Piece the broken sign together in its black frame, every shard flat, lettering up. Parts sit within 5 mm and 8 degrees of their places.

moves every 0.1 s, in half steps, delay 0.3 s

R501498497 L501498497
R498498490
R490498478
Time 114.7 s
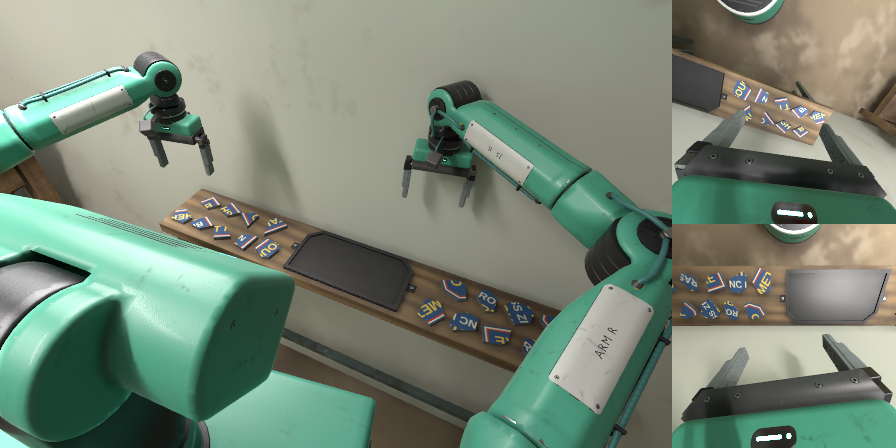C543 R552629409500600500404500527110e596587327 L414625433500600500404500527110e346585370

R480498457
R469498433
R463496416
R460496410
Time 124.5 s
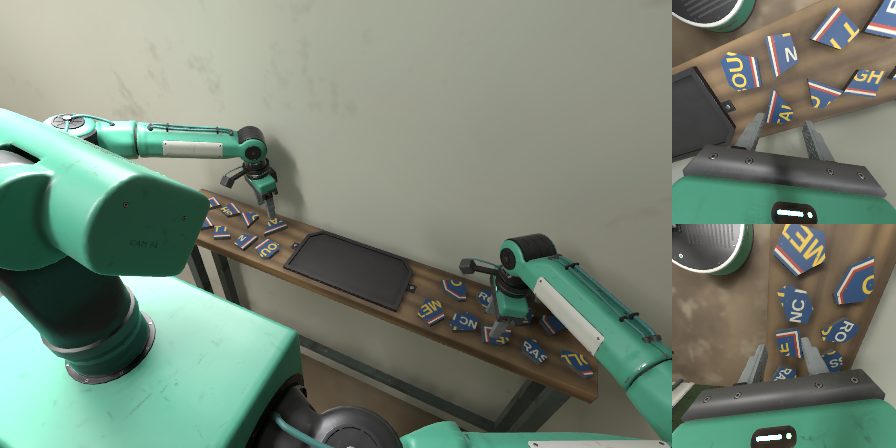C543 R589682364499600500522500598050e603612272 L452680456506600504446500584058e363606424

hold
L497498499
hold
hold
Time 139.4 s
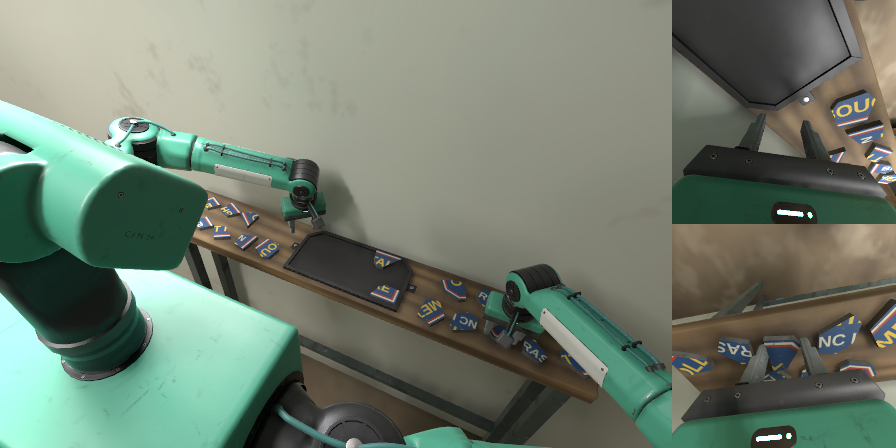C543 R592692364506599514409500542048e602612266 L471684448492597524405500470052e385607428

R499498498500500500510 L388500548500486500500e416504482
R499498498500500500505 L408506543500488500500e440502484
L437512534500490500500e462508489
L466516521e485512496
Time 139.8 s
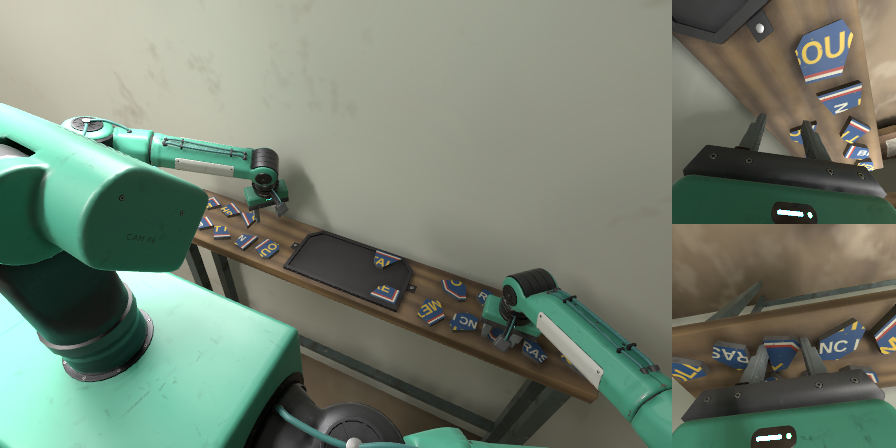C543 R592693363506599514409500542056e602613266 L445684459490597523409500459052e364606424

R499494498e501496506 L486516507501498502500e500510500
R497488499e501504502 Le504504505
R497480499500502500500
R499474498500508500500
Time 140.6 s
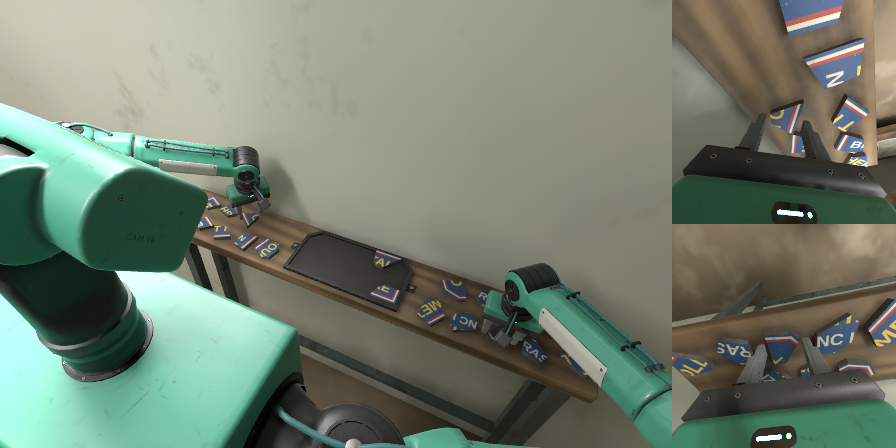C543 R592689364507599514412499547053e602613266 L436687464488597523411500455052e358607423

R499496503499560503500
R497496504497566504500e501498530
R497496504497570504500
R499496503498574501500
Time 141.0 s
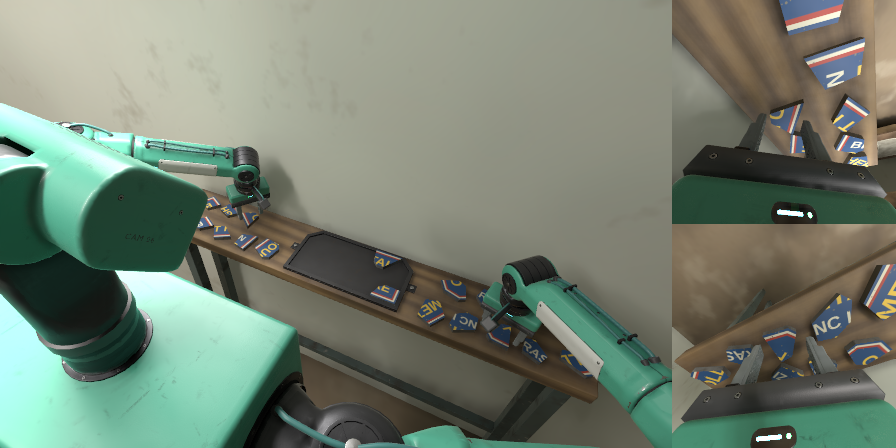C543 R592688364509599509434499575064e602613269 L436687464488597523411500455052e358607423

R499498503499576503500
R500498504499574503500
R500498504499574503500e500498524
R497498504501570502500
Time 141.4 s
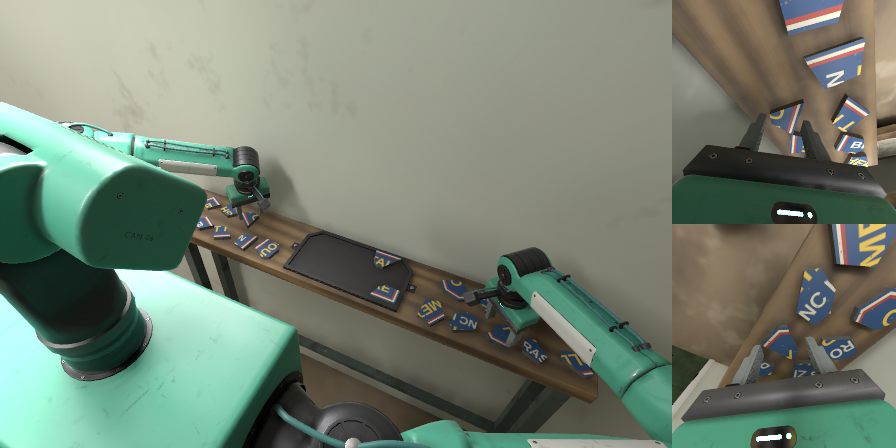C543 R592687365510599502481500598064e603613273 L436687464488597523411500455052e358607423

R499498503501564502500
R498500501501554502500
R498502501501540502500
R498502501501524502500
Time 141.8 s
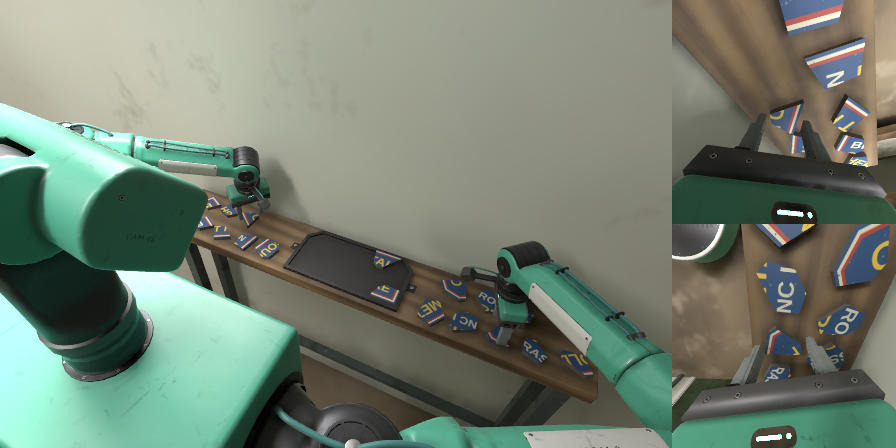C543 R593687366508600497531500595064e602614277 L436687464488597523411500455052e358607423

R498502501500512500500
hold
R499498498500502500500
hold
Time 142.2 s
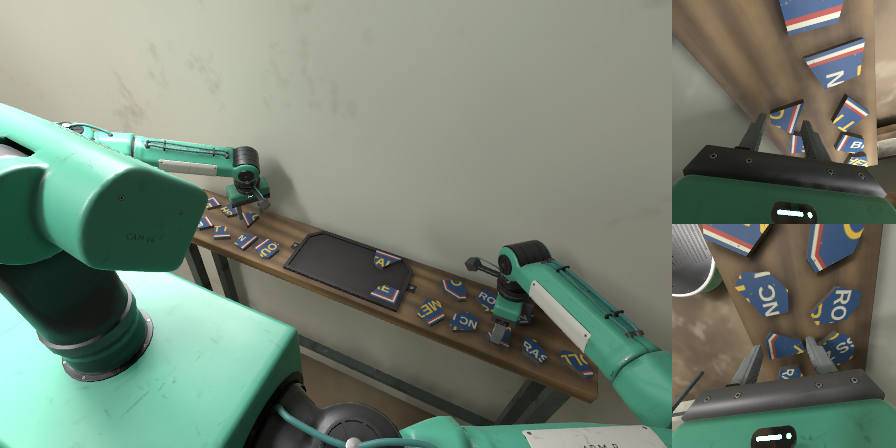C543 R593688367506600496550500587064e602614278 L436687464488597523411500455052e358607423

hold
hold
hold
R499500498 L501498497
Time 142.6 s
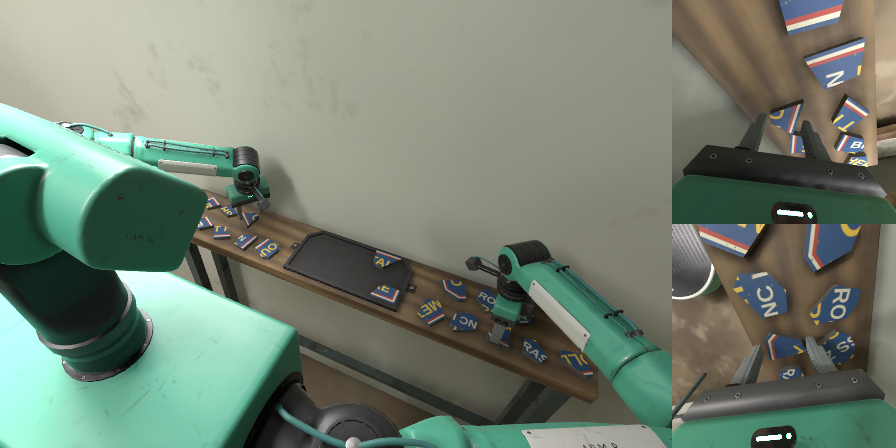C543 R593688367506600496551500586064e602614278 L436687464488597523411500455052e358607423

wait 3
R498502496 L497506499
R498508496 L497510499499500498500
R497512499 L496512497
R498512501 L499512498
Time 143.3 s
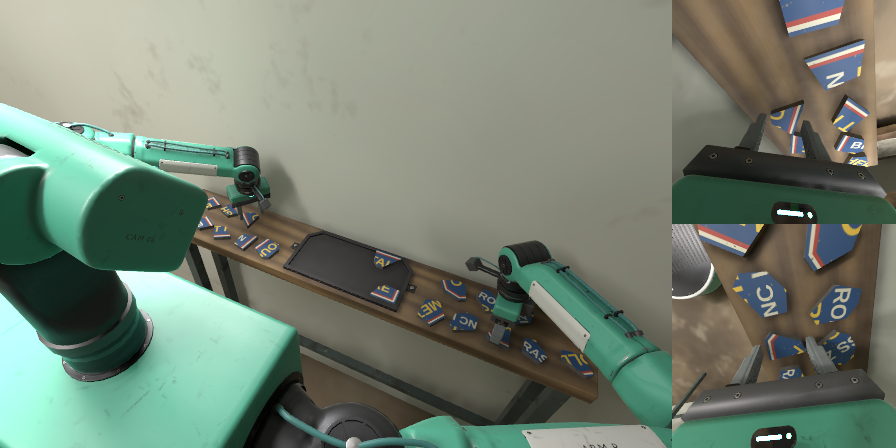C543 R593689367506600496551500586064e602615278 L437687464488597523411500455052e358607423

R499510498 L499516498
R499506498 L499516498
R499504498502500499500 L497510499
R497500499502500499489 L497504499500500500490
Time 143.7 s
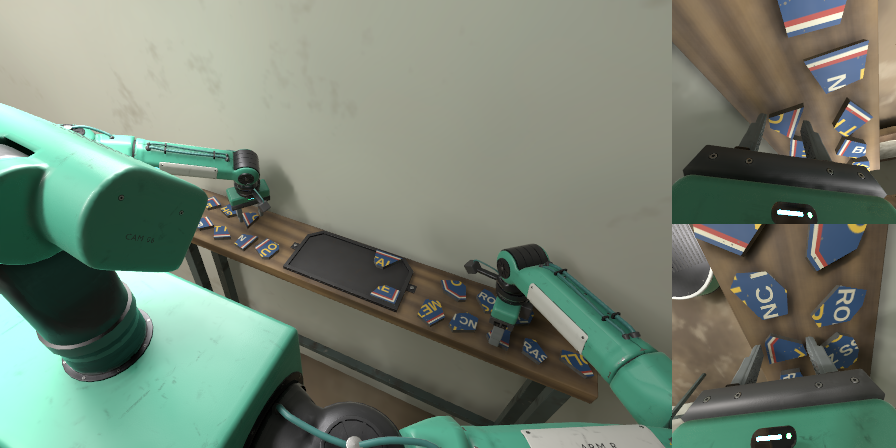C543 R593691366506600496551500586064e602616278 L436690464489597523411500455052e359609423

hold
R499498498
L499500498500500500494
R499496498500500500494 L499496498
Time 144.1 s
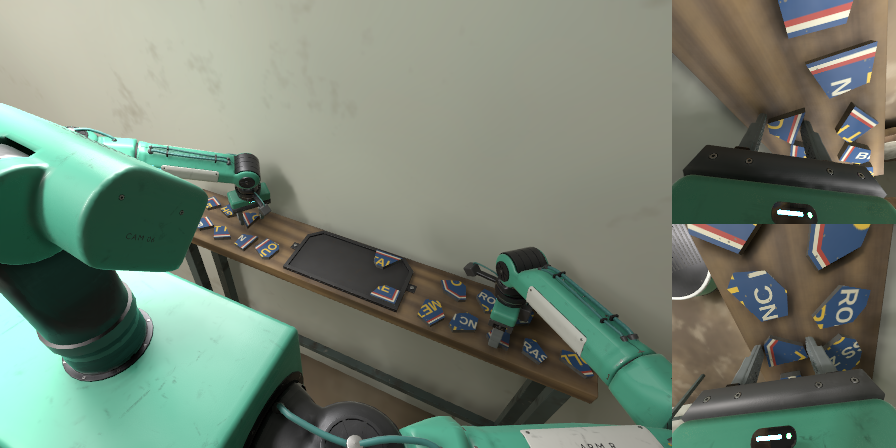C543 R593692366506600496551500586057e602616278 L436693464489597522411500455045e359610423

R497480499 L499484498
R495464503500496500500 L497472499500502500500
R480460514500476500500e501484515 L496470497500518500500
R464466528500454500500 L496476495500538500500e484486494
R451478541500434500500 L495486498500556500500
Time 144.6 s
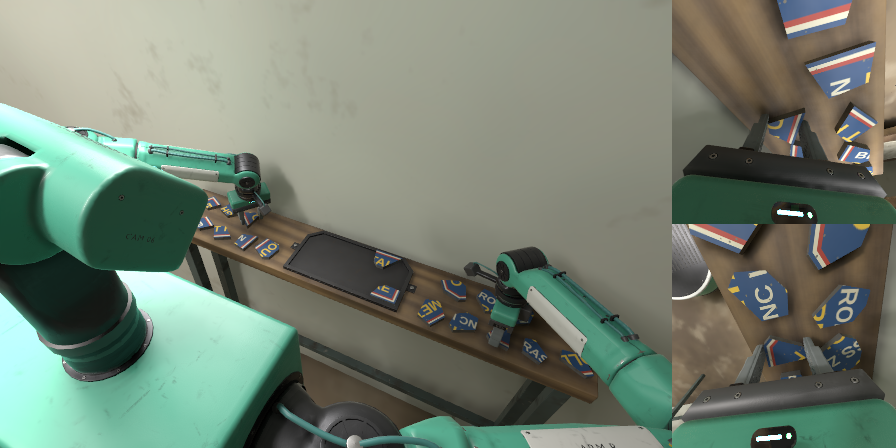C543 R593690367506600497551500586056e602615277 L436691464489597522411500455045e358609423

R444490546500424500500 L493492499500564500500
R441498548502420499500 L494498496500568500500
R442498550502420499500 L494496496502568499500
R441498548500420500500 L495500494499562498500
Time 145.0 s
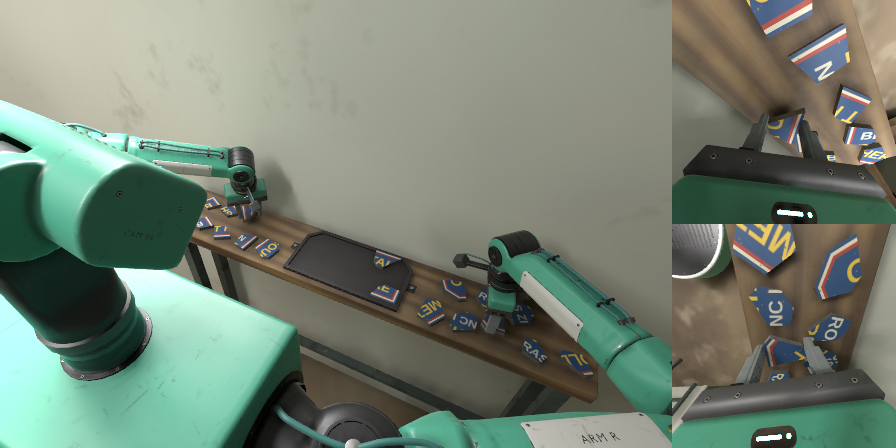C543 R585685373507600499516500599056e602613285 L436687464496597525401500484045e353607421

R441498548500420500500 L496500495500556500500
R441498548502420499500e486498560 L496502497500548500500e491494495
R443498547502418499500e484494560 L496506497500540500500
R443496547500418500500 L496516497500526500500
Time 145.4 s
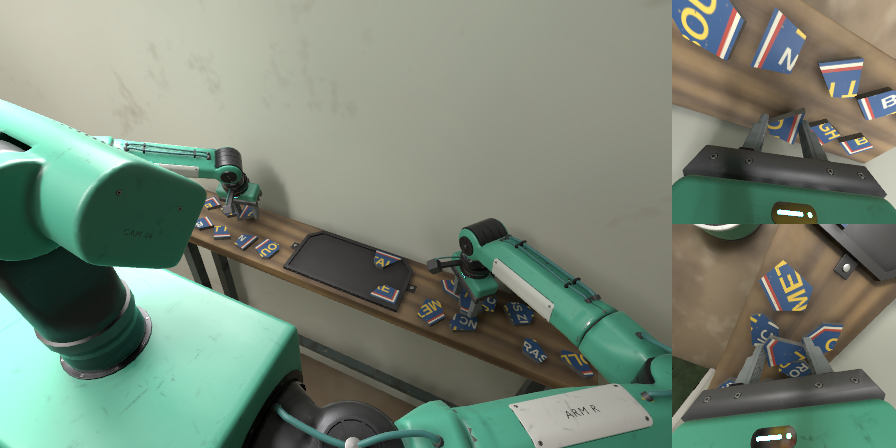C543 R573685383507600503459500591056e600614296 L435687463508597524405500531045e346608418

R443496547500420500500 L496524497500514500500
R441498548500420500500 L499522498
R443498547502420499500 L499514498
R443498547502420499500e474498558
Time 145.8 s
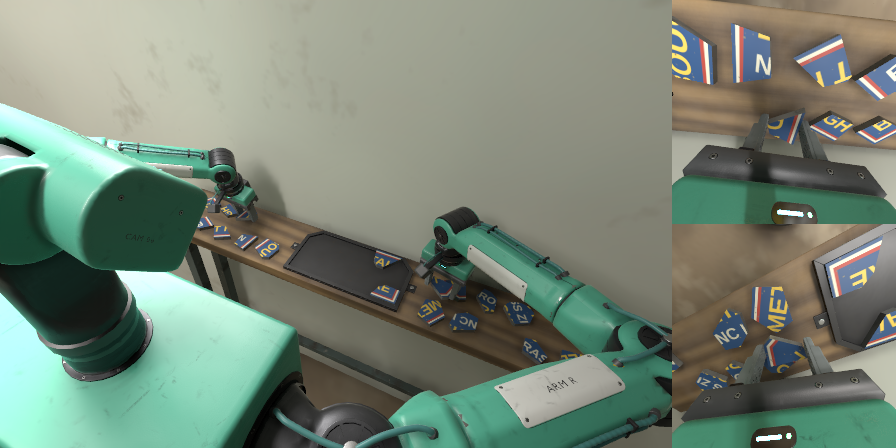C543 R560685394504600507415500552056e596614308 L434690463513597521416500554045e345608417

R445498543500424500500 L499500498500500500510
R453500540500434500500 L499500498500500500505
R462502531501446502500
R475508518503464501500
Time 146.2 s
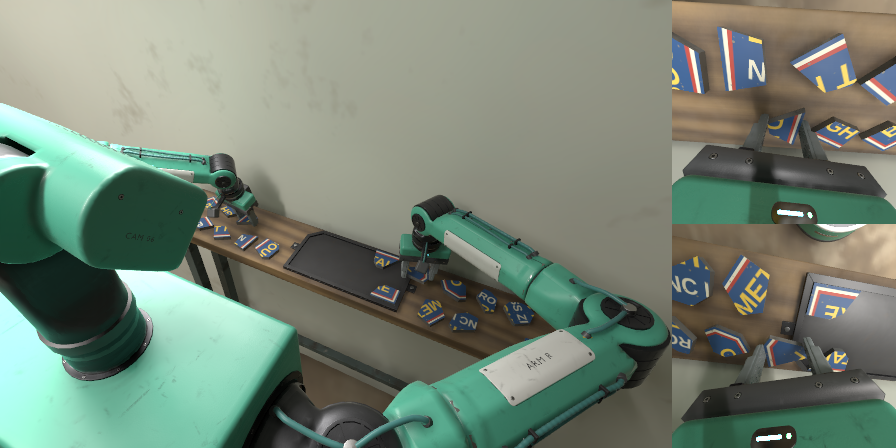C543 R550685403500600508400500504056e593614317 L434693463514597521416500555045e345609417

R488510508502480499500 L500494496
R496506502 L501488497
R499500498500498500500 L501482497e504490503
L499478498500494500500e505486502
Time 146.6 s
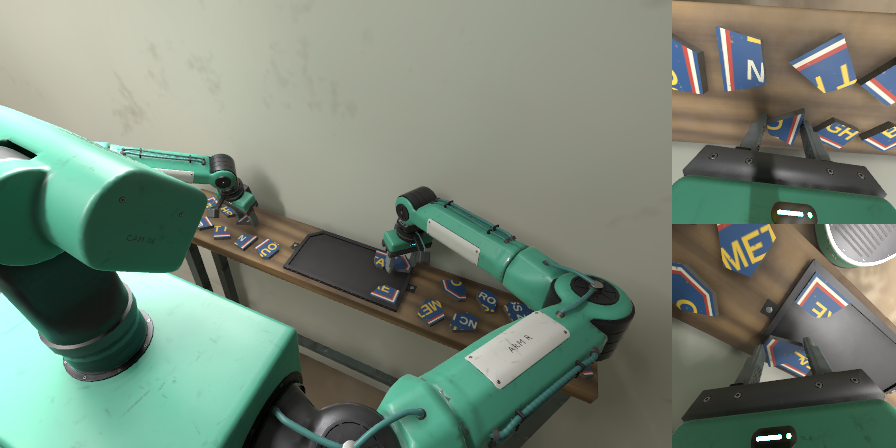C543 R541686410497600508407500464056e588615325 L434693463514597521416500555050e345610417

L499474498500488500500
L497480499500476500500
L498484501500466500519
L498490501500456500500
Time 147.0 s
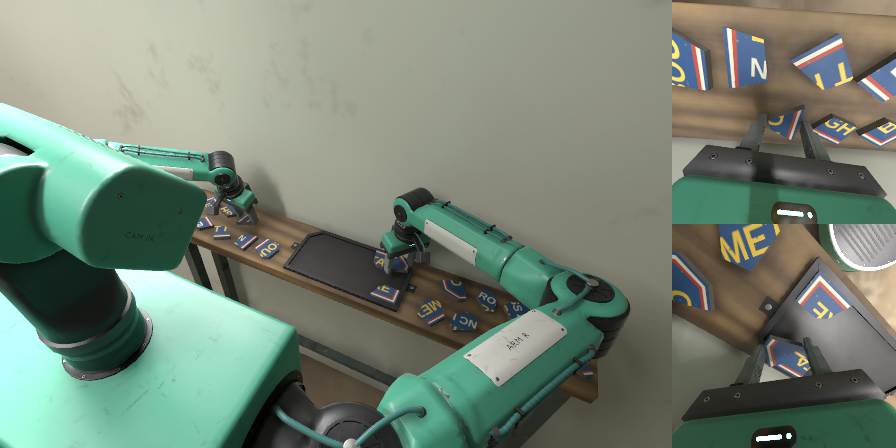C543 R541687410497600508408500461056e588616326 L434689463513597521415500552050e345607417

L496492502502448499500
L496496502500438500500e526500512
L496496502500432500500
L495498503500430500500
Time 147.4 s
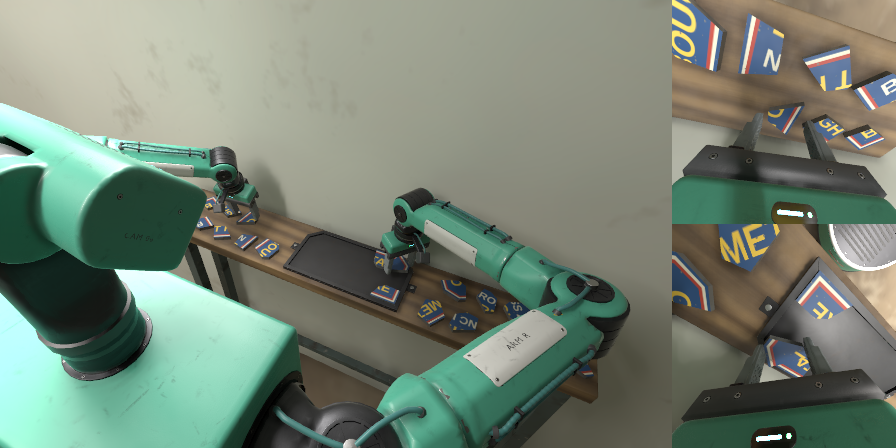C543 R541687410497600508408500461056e588616326 L434687464508597523405500532069e346607418

R499500498e499504503 L494500501501430502500e533502513
Re499502503 L496498502501442502500
L496498502500454500500
L496500500502468499500
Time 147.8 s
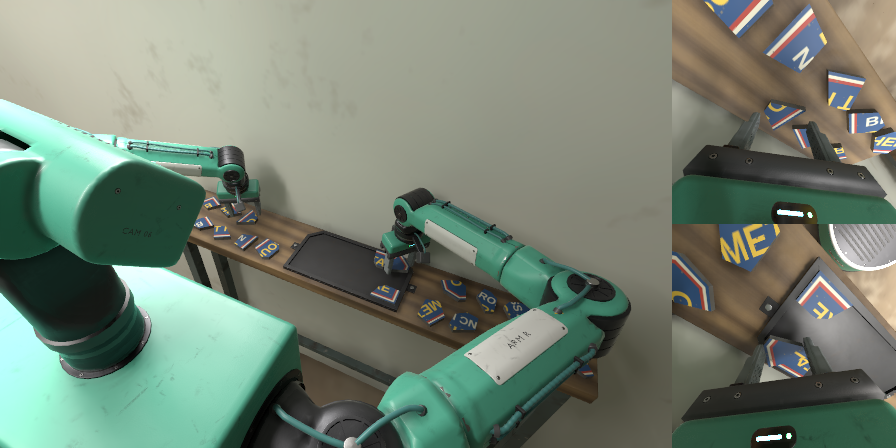C543 R541687410497600508408500461056e588615326 L432687464495597524402500479069e352607420

L496504497500480500500
L499500498500490500500
hold
hold
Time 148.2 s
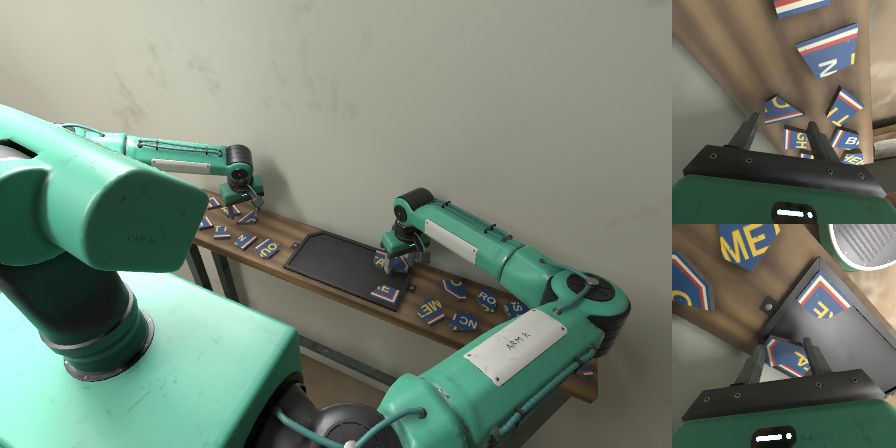C543 R541687410497600508408500461056e588615326 L432687465488597522413500450069e355608421

hold
hold
R499500498 L499504498
R499504498 L499510498500498500500
R499510498499498498500 L498512496
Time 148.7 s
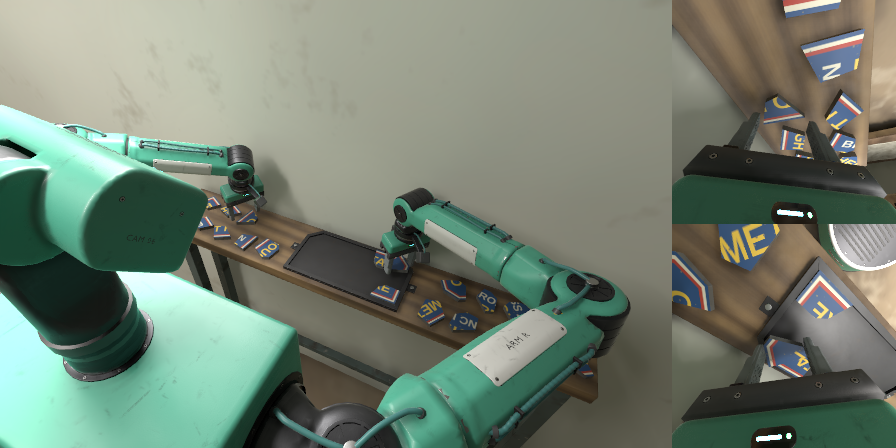C543 R541687410497600508408500461056e588615326 L432687465487597522415500448069e355608422

R500516500 L498510496
R503516501500500500500 L499510498
R506512504 L499508498
R504506503 L501504497
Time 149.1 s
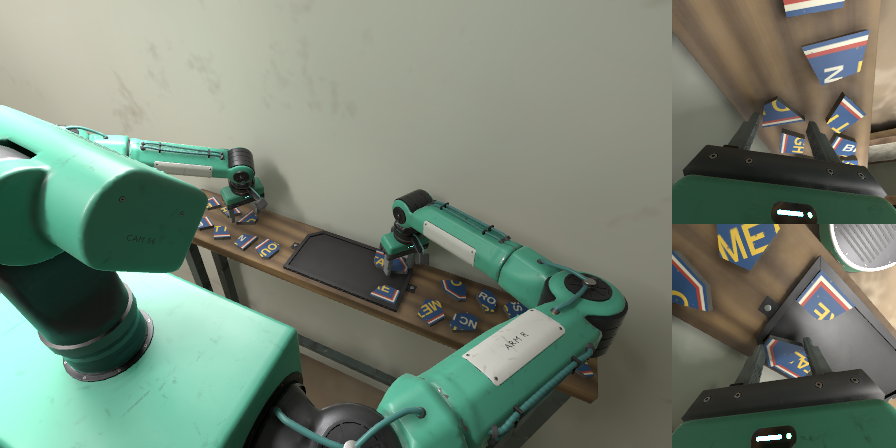C543 R541689411497600507408500460056e587616327 L431690465487597521415500447069e355609422

R500502500500500500510 L501500497500500500490
R499500498500500500505
L499498498
L499498498500500500494
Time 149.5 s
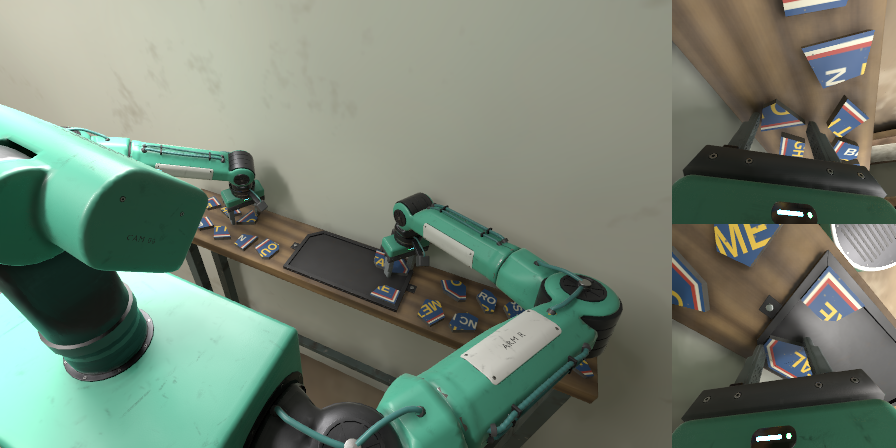C543 R541691412497600507408500461056e587617327 L432692465487597521415500447063e356610422

hold
hold
R499494498 L499496498
R500480496500504500500 L499482498
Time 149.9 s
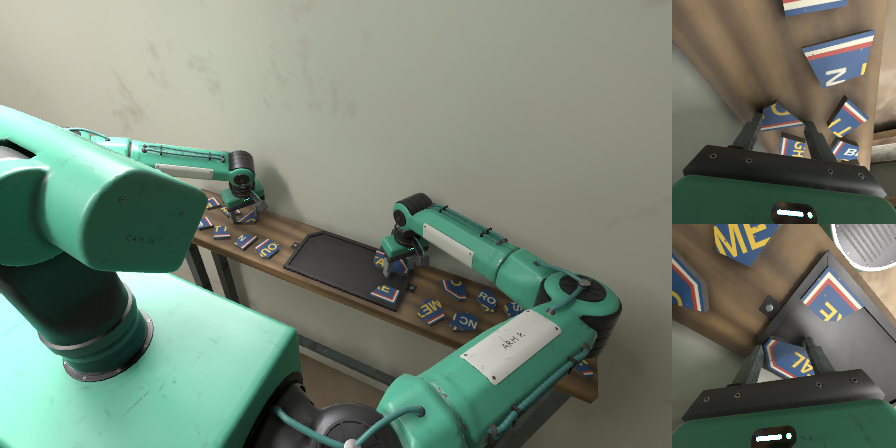C543 R541691412497600507408500461061e587617327 L432692465487597521415500447063e356610422

R502466495502512499500 L505468496500502500500
R507464486502532499500e502490499 L524462486500514500500e513480505
R511470477500554500514e510488484 L549464477500528500500
R515482471500570500500e511492481 L581476466500544500500
R516494468500578500500e511494481 L607490459500556500500
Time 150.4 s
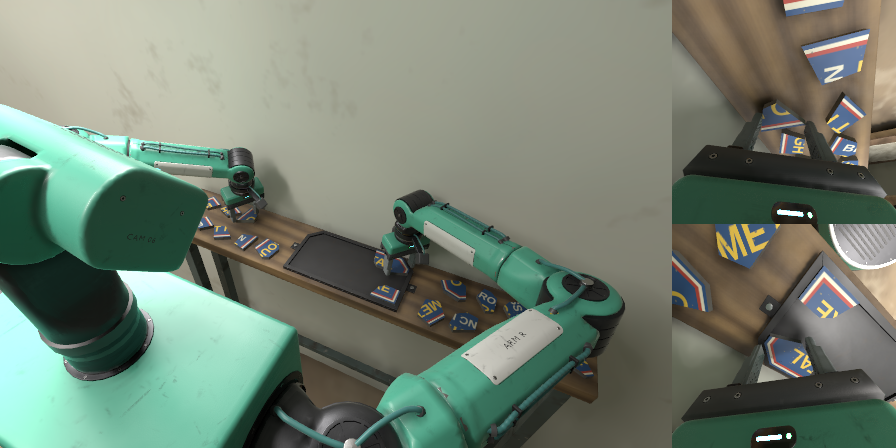C543 R542687411498600508406500466061e588615325 L432688465487597521414500448063e356607422

R516498468500582500500 L621496456502562499500
R516500468500580500500 L619498457502564499500
R514498469500580500500 L618498455500564500500e586506515
R514498469500582500500 L618498455500564500500e589502511
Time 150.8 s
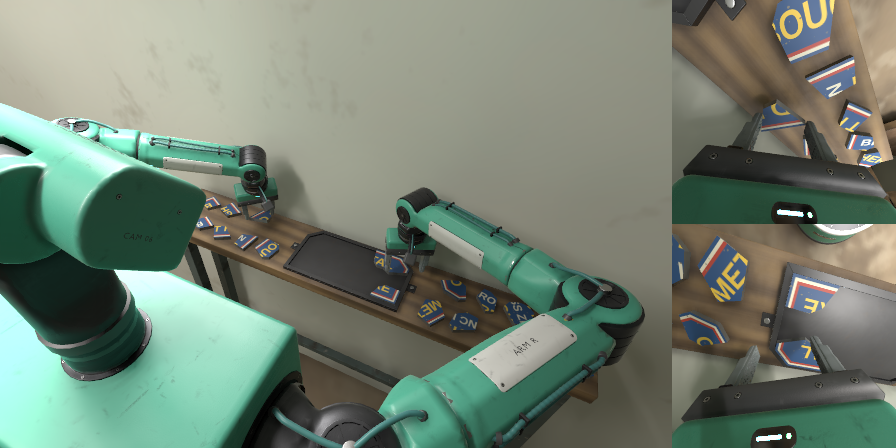C543 R545684405502600508402500518075e591614321 L451684458495597524402500480063e368606425

R514498469500582500500 L620498455500564500500e587506507
R514500469500580500500 L617498454499564498500e587508501
R514498469500580500500 L614498455499562498500e586510499
R514498469500582500500 L608498458501560497500e582514497
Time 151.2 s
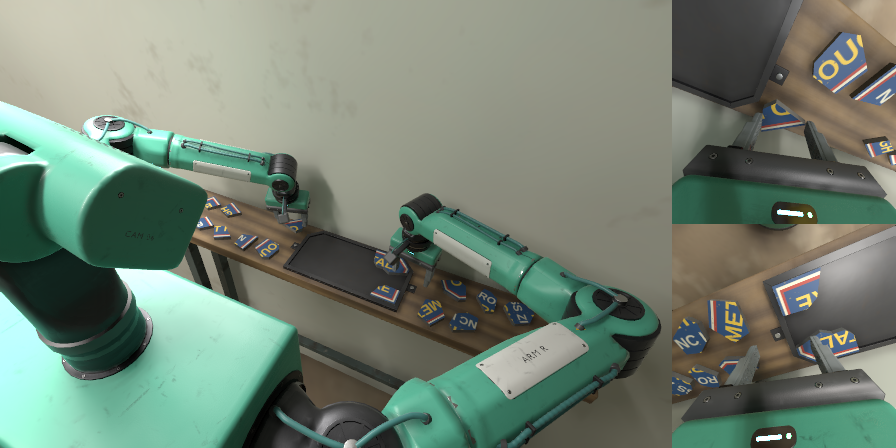C543 R548684399506600506428500570075e593614316 L476684449506597524404499527063e386607428

R514496469500582500500 L593498463501552497500e574512494
R512498470500580500500 L570502471502540499500
R512498470500580500500 L542508482500526500500
R512498470500580500500e506502484 L520510491500512500500
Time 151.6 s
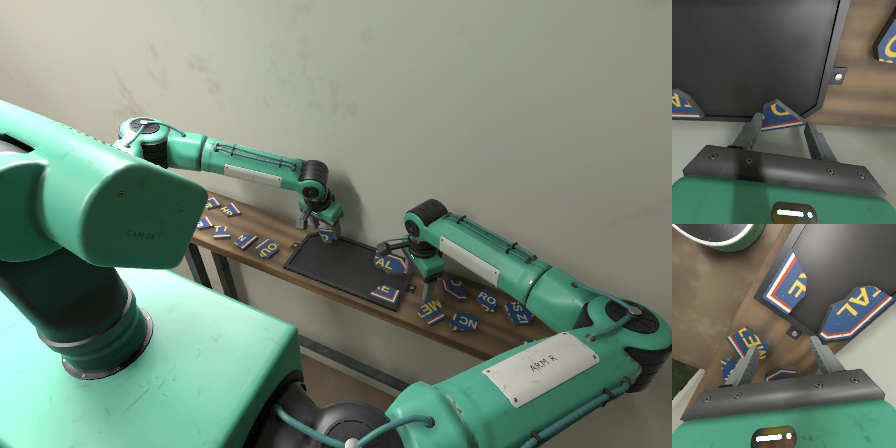C543 R551684394508600502472500596075e594614313 L497684441515597520422500562063e399608427

R512500470500580500500 L505508497499504498500
R511500473500576500500
R510506475500566500500
R509508481500554500500
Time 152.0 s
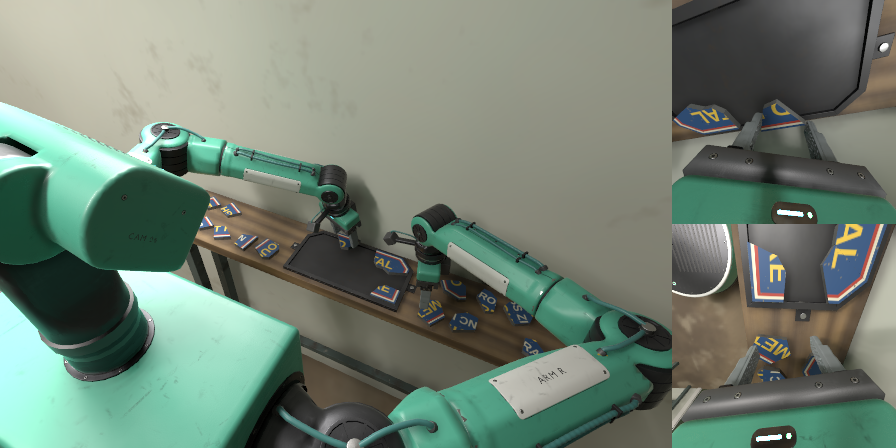C543 R555684387507600497537500593075e597616307 L509686437519597516436499577063e408610426

R505514487500534500500
R501518493500516500500
hold
R497502499
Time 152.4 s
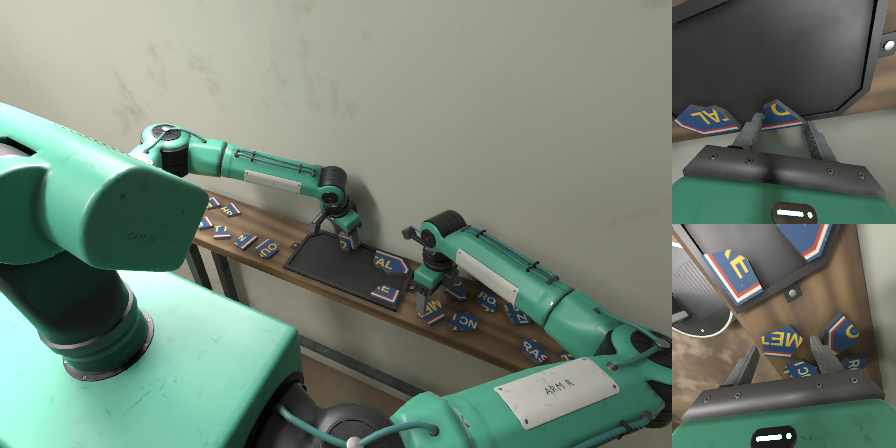C543 R557686382505600495573500568075e598618303 L509686437520597516437500577063e408610426

R497498499
hold
hold
R498504496
R498508496 L497502499
